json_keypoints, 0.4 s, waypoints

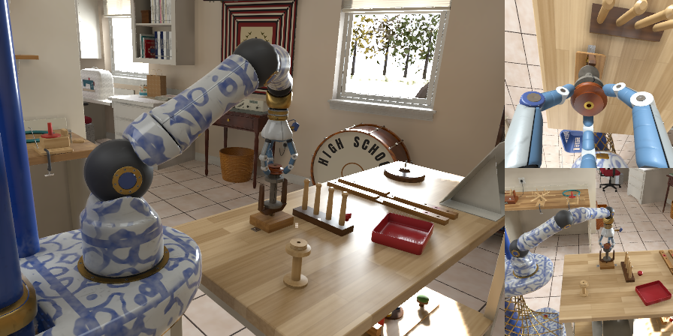R 619 108 185, 0 0 -100, -48 -88 0, 49, tips 0 -32 147, 28 16 147, -29 16 147. Base. Camera -257 -593 518, 71 64 -29, 68 -73 4
{"arm": {"points": [618.5, 108.2, 305.4, 635.6, 138.3, 185.5, 602.4, 78.2, 185.4], "thumb": [0.0, -32.0, 146.7], "index": [27.7, 16.1, 146.9], "middle": [-29.0, 15.6, 147.0]}, "base": [0.0, 0.0, 0.000]}

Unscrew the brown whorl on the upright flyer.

{"arm": {"points": [618.7, 107.7, 305.7, 609.3, 132.5, 185.8, 628.7, 83.5, 185.7], "thumb": [0.0, -5.6, 134.6], "index": [-3.3, -2.2, 128.1], "middle": [4.1, -1.8, 127.7]}, "base": [-0.1, -0.1, 0.000]}
